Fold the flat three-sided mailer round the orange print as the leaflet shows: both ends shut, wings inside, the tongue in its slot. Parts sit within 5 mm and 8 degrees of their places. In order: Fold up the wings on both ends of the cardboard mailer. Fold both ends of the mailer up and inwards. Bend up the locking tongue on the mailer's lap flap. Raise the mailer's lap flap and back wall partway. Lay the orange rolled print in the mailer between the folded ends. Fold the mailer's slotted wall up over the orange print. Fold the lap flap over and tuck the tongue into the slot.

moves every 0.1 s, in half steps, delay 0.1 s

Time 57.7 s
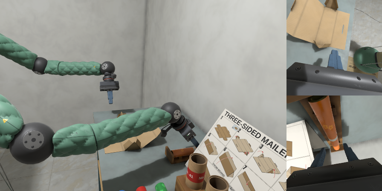C521 R566629447562576518472500596057e419580378 L458618520516582445404500472000e323585590

hold
hold
hold
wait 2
R496518501500500500497
R493538502
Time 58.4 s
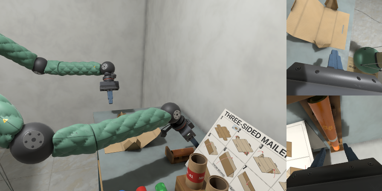C521 R566630447562577518472500596057e419580378 L458618520516582445404500472000e323585590

R493552502
R495546502498500499497
R496540501
R495530502
hold
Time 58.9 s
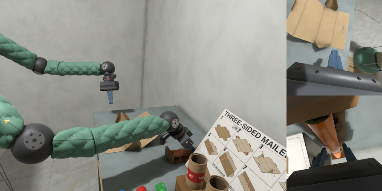C521 R565641447562576517473500596052e417583381 L458618520516582445404500472000e323585590

R497504503
hold
R497498503499500502497
hold
hold
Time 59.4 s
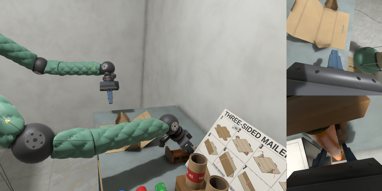C521 R565643447562577517473500596052e417583382 L457618520516582445404500472000e323585590

R496500501500498500500
R496500501500498500497
hold
R497498503500500500497
hold
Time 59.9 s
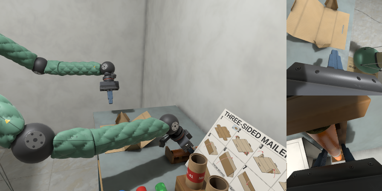C521 R565643447562577518472500596046e417583381 L458618520516582445404500472000e323585590

R497498503500500500497
hold
R496500501499500502497
hold
R496498501500498500497
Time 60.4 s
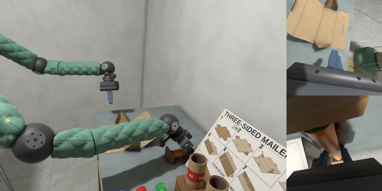C521 R565643447562577517473500596037e417583382 L458618520516582445404500472000e323585590

hold
R497498501500500500497
R497498503
hold
R495498502500498500497
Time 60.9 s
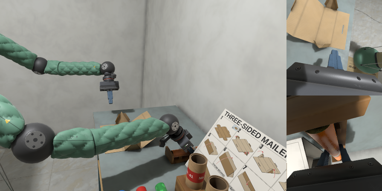C521 R565643447562577518473500596032e417583382 L458618520516582445404500472000e323585590

hold
hold
hold
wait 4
R497496501
hold
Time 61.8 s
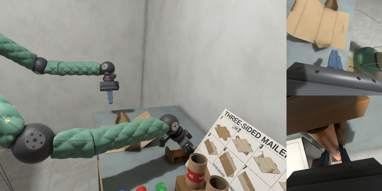C521 R565643447562576518472500596031e417583381 L458618520516582445404500472000e323585590

hold
R495500502
R495486502
R495462502
R497432501
R497406503
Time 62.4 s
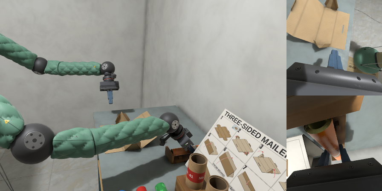C521 R565638447562576518472500596031e418582379 L458618520516582445404500472000e323585590

R487398508498494499500
R469406516498484499500
R451430525499472502500
R440458532499464502500e493498466
R432484535500462500500
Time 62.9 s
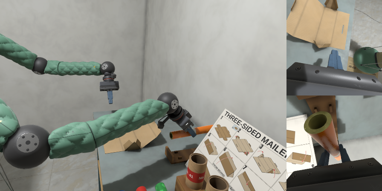C521 R560617449560576524463501593031e419578371 L457618520516582445404500472000e323585590

R429496538500460500500
R430500535499460502500
R430500535501460503500
R430500537502460501500
R428502534500460500500
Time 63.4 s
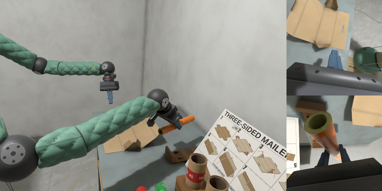C521 R543614458548577542434500575031e415580361 L458618520516582445404500472000e323585590

R428502534500460500500
R428500534500460500500
R427500533499460502500
R427502531499460502500
R427502533500460500500
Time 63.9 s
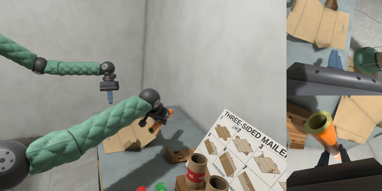C521 R525614466531577556412501548031e412581355 L457618520516582445404500472000e323585590

R427502531500462500500e491510495
R427500533499460502500
R430500530499462502500
R429498532500460500500 L497502501
R428500530500460500500
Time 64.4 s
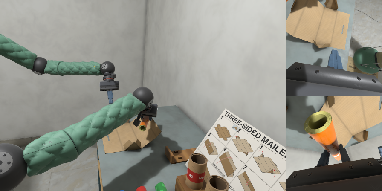C521 R507614474510577563401500515031e411582354 L458618520516582445404500472000e323585590

R428504530499462502500
R428508530499462502500
R430526528500464500500
R441556522500468500500
R457582514499476502500
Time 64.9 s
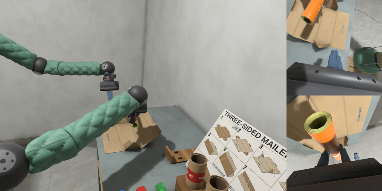C521 R490616481489577563402501482031e411583356 L457618520516582445404500472000e323585590

R478588507e478530515
R492582504e479528512
R496562501e485520507
R498538499e490512503
hold
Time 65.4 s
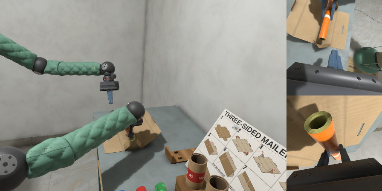C521 R484636483481576562404500471031e407589360 L458618520516582445404500472000e323585590

R497504501
hold
hold
hold
R499514504
R499528504
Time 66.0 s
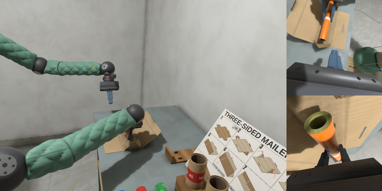C521 R484639482481576562404500471031e406590360 L457618520516582445404500472000e323585590

R499530502
R500522500499500497500
R497512501
R497508501500500500519
R497502501500500500500
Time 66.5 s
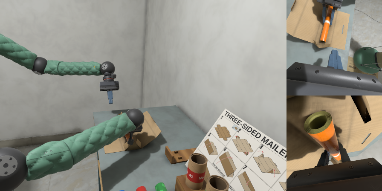C521 R485644483482577561404500471031e406591361 L458618520516582445404500472000e323585590

hold
hold
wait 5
R497496501
R497488501
R497466501
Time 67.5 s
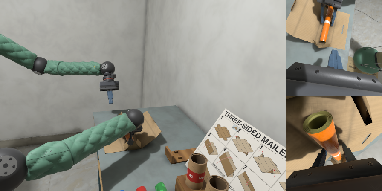C521 R485644483482577562404500471050e405591361 L457618520516582445404500472000e323585590

R499444502500498500497 L496504499
R497420508499492496500 L491510488499500502500
R495414513497482490500 L485516478498500506500
R497428520496466482500 L481520470498500506500e543514452
R500452523495452477497 L481520470498500506500
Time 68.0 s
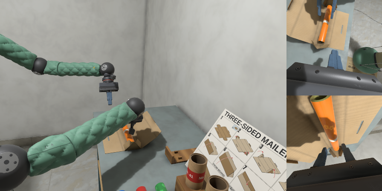C521 R484629483481578560406504466047e410586360 L456619517515582445404498472000e323586589

R499472527497446473500 L481522470498500506500
R501478526497446473497e527476531 L483520471498500506500
R500482525495446473500e525478530 L482520468498500506500
R500484525495448473497e524476528 L481518470498498506500
R500484525496446471500 L481520470498498506500
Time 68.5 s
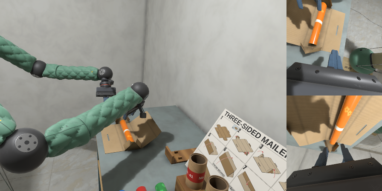C521 R485620489475584548433521428041e418578369 L452624509510582444404493472000e323590585

R501484526496446471497 L481520470498500506500
R501486526496446471500 L481522470498500506500
R504488525496446471497 L481524470498500506500
R503492527496446471500 L482526472498500506500
R505500527495448473497 L483526475
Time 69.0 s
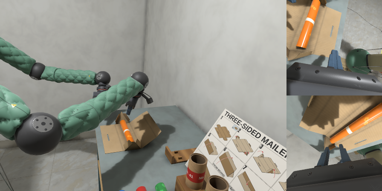C521 R486617496479592533481529406032e425571378 L448629501506582442405487471000e322593582

R503520527497450473500 L484528479497500503500
R505542523496452475497 L485532482
R502568513497470484500e488520504 L491534490499500502500
R499576508498488493497 L491534495
R497570501 L494526500
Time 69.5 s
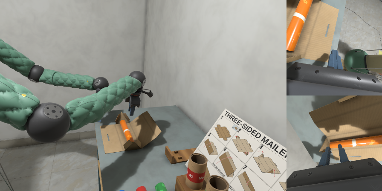C521 R488624501488596523526526407026e427568386 L445636496504581441405484472000e321596579

R497552501500500500497 L496520501
R497528501 L497510501
R496510501500500500497
R497502501
R497500501500500500497
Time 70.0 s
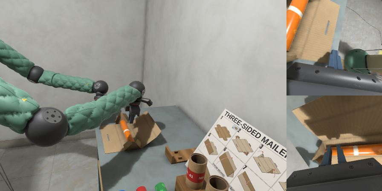C521 R488635501488597523527526407017e425572387 L444640495504581441405484472000e320597579

hold
R497500501500500500497
hold
R497502501500500500497
hold
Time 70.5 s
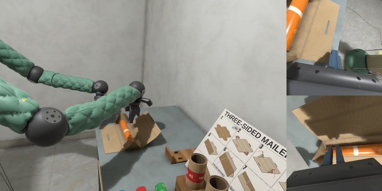C521 R488635501488596523527526407011e425572387 L444640495504581441405484472000e320597579

R496506501500500500494 L497502501
R496526501500502500500 L496504501
R496544501 L494506500
R496548501 L496510501
R497538501 L497510501
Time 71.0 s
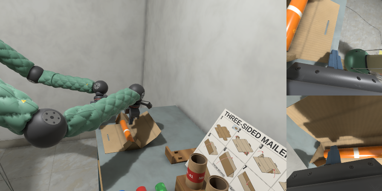C521 R488640501488596524526526407000e424574387 L444641495504581442405484472000e320597579

R497532501 L497510501
R497528501 L496508501
R497526501 L496508501
R497530501 L497508501
R497532501498500499500
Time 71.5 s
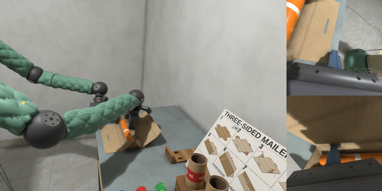C521 R488646501488596524526526407000e423576389 L443642495504581442405484472000e319597578

hold
hold
hold
hold
hold
